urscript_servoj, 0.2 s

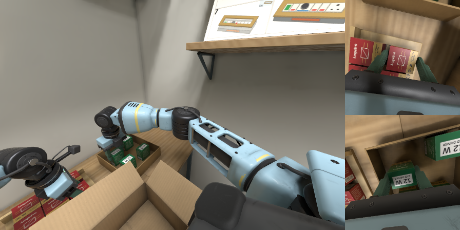R joints 118 25 -91 62 88 -84 27, 667 -204 54, 11 1 -99, 17 -99 0, 53. L joints 129 6 -111 68 -64 60 -28, 592 -41 54, 4 -31 -95, -99 -12 -1, 69. Torso joints 386. Base. Camera 182 -69 471, 59 -68 -44, -75 -66 0
servoj([2.0666, 0.4417, -1.5925, 1.0852, 1.5283, -1.4576, 0.4754]) # right
rq_move(131) # right
servoj([2.2477, 0.1129, -1.9334, 1.1911, -1.1212, 1.0420, -0.4964]) # left
rq_move(95) # left
set_torso([0.386])
set_base([0.000, 0.000, 0.0000])

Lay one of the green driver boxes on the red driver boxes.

servoj([2.1039, 0.4411, -1.5888, 1.0838, 1.5494, -1.4899, 0.4731]) # right
rq_move(152) # right
servoj([2.3068, 0.1252, -1.9832, 1.3103, -1.2249, 0.9392, -0.3854]) # left
